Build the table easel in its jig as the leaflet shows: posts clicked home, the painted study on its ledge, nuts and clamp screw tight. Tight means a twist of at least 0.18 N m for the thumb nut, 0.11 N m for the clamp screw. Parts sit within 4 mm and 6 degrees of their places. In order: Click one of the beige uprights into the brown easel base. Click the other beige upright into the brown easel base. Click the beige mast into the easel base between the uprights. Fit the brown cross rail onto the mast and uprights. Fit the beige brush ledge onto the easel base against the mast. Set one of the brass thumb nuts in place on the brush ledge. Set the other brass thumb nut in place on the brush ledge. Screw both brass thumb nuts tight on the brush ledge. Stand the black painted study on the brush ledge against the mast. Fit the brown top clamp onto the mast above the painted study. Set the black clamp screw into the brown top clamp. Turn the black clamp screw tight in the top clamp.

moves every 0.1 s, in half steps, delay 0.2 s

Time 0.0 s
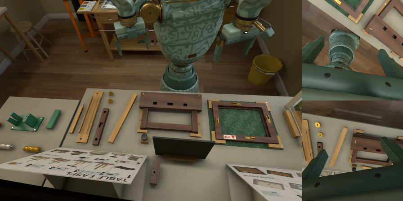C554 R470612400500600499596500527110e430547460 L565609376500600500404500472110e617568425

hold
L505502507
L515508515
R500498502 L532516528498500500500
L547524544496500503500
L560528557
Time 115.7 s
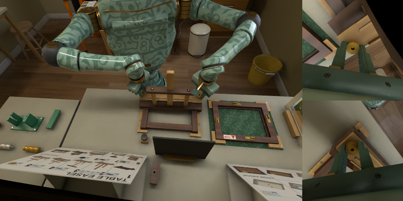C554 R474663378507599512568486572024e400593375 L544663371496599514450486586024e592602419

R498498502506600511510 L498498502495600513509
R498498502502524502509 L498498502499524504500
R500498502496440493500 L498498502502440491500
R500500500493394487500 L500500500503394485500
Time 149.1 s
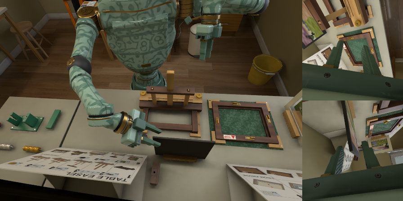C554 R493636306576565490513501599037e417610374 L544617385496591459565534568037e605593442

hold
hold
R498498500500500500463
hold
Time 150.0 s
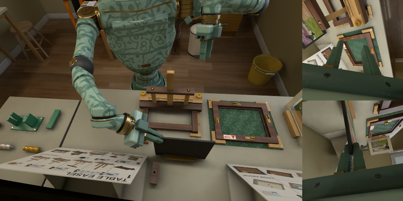C554 R494637306576565490513500599005e418610374 L544617385496591459565534568037e605593442

hold
R500496500
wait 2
R500498500500500498500
hold
R500496500
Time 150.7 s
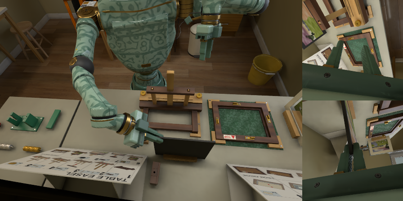C554 R494637306575565490513500599005e419610374 L544617385496591459565534568037e605593442

R500488500
R500476500
R503456504
R505438507500502498500e493466497
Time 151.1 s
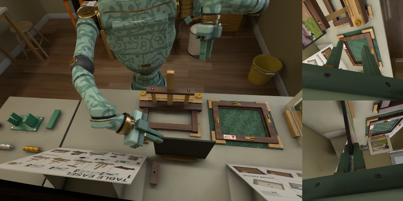C554 R494636306576565490513500599005e419609374 L544617385496591459565534568037e605593442

R516418519503500493500e491460498
R527406533506498489500
R536400546508498488500
R542400555509500486500
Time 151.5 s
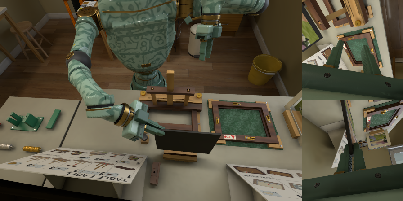C554 R497622308577563491513498599005e418603374 L544618385496591459565534568037e605593442

R547404562509498486500
R548406568509498486500
R549414574508496488500
R547422580508498488500e494470501
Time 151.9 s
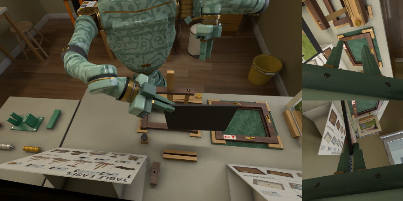C554 R506602319583556496511491599005e417596374 L544617385496591459565534568037e605593442

R546432589508496488500e487472505
R542442598508496490500e488478502
R535462603507496493500e482486502
R523484606505496497500
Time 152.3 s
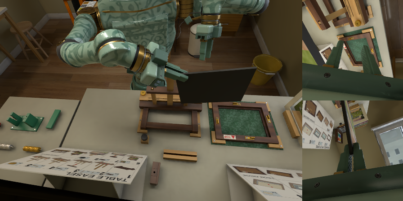C554 R516587336587550500509484598005e416590375 L544617385496591459565534568037e605593442

R500512604504496501500
R479538598503496505500 L498498502
R456562578502496508500
R440576555500496510500
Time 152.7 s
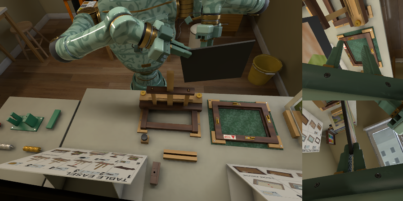C554 R519587360586550504507481598005e408588375 L544617386496591459565534568037e605593442

R425586533500498512500
R418588518499500515500
R415586505499500515500
R418578498498500513500e429528522
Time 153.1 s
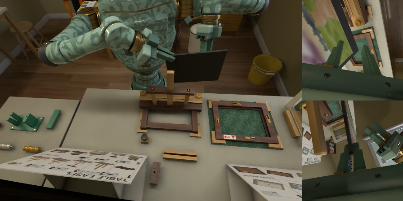C554 R507601368583556505507481598005e396593376 L544617385496591459565534568037e605593442

R436560495498500511500
R456540495
R477522496499500504500
hold
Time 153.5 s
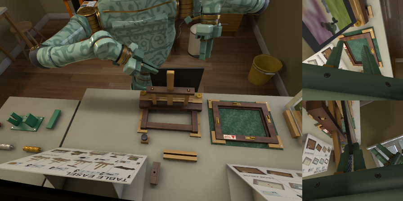C554 R492616368578563504509483598005e383598380 L544617386496591459565534568037e605593442

hold
hold
R496500493
R493502483502502498500
R489506478502504498500
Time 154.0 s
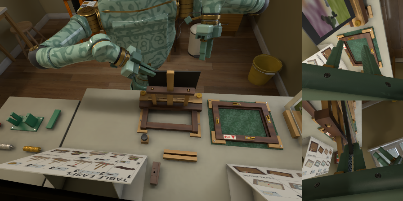C554 R491618368576564503509484598005e380599381 L544617386496591459565534568037e605593442

R487510478502504498500
R491510485502504498500
R496508493
hold
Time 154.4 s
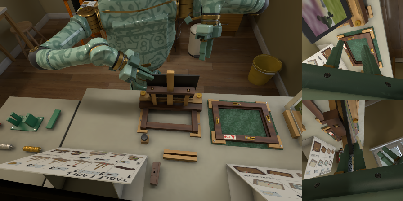C554 R488620363577564502511483598005e379602382 L544617386496591459565534568037e605593442

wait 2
R498498502
hold
R498500502
R499502504498500500500
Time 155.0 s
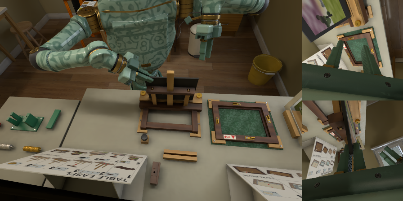C554 R488620363577563502512482598005e379602382 L544617386496591459565534568037e605593442

R499506504
R499508504
R501510504
R501510504
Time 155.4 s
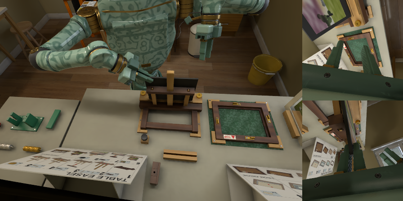C554 R488622363577564501512483598005e378602382 L544617386496591459565534568037e605593442

R500508502
R500498502
R500498500
hold
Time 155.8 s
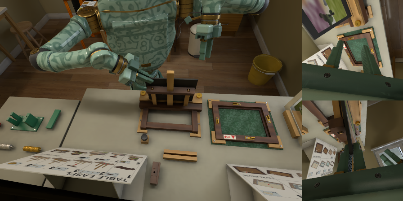C554 R488623363577564501512483598005e378603382 L544617386496591458565534568037e605593442

hold
hold
hold
R500498502500500500518
hold
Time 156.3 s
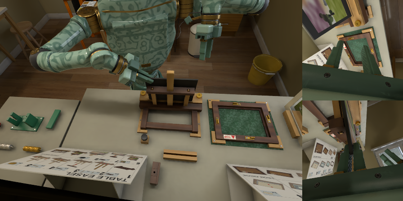C554 R488623363577564501512483598005e378603382 L544617386496591459565534568037e605593442

hold
R498500500
hold
hold
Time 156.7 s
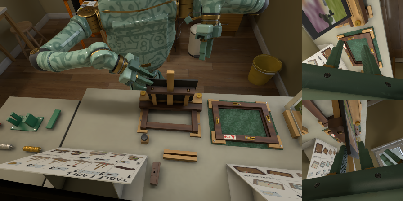C554 R488623363577564501512483598023e378603382 L544617386496591459565534568037e605593442

hold
R492492502 L500506492503494504540
R482486500 L502514479506484509540
R464476495496498503500 L506526458511470516540
R451472489493494505500 L509536441517460523522
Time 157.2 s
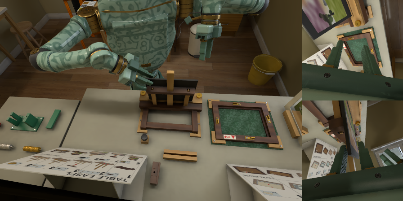C554 R487622363577564501512483598023e378603382 L544618385496591459564534569051e605593442

R444486476486488513500 L509542431520452529500
R446508464477484519500 L510544427520448529500
R454532452472478524500 L510546427520448529500
R462550444471476526500 L508546427520450531500
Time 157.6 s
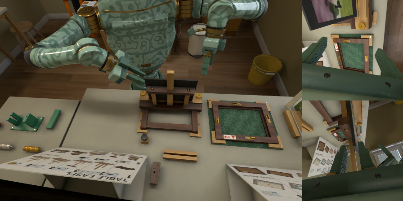C554 R477618360573568501507491599023e372600385 L546626372490595469533532589099e602597434

R471562438473474526500 L510546427522450530500
R479566437476474525500 L509546425522448530500
R484568438478476525500 L510544427522450530500
R487566444480478522500 L509540435520454529500
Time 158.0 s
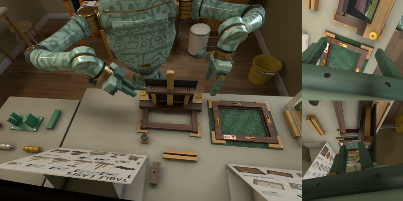C554 R470627350562579498492509599023e375602384 L548635359481596478498521598099e598600428

R491550457485484517500 L507530452515464522500
R496534472490490512500 L504518469509476513500
R498514488 L501506485503488505500
R499504496
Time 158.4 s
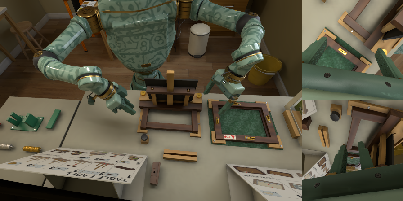C554 R467641338549587496474518595023e382606380 L550643345468593485464503593099e593605420

R500498500498500500500 L500498500
hold
hold
B502503495
